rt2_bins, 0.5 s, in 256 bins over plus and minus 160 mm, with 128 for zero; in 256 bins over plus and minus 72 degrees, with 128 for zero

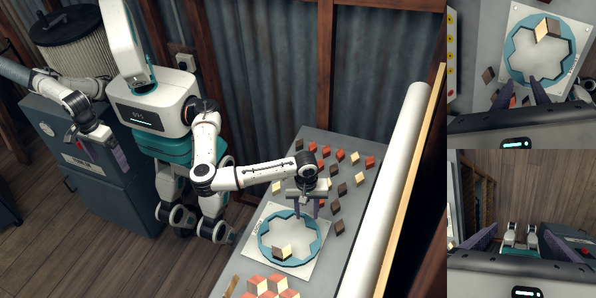R 370 42 1174, 0 0 -100, 0 -100 0, 128. L 177 655 943, 1 0 -100, 38 -92 0, 46. Base. Camera 877 923 2073, -55 -43 -71, -47 87 -16

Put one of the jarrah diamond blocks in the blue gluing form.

0 128 128 128 128 128 128 0 60 137 125 128 128 120 164 128 128 128
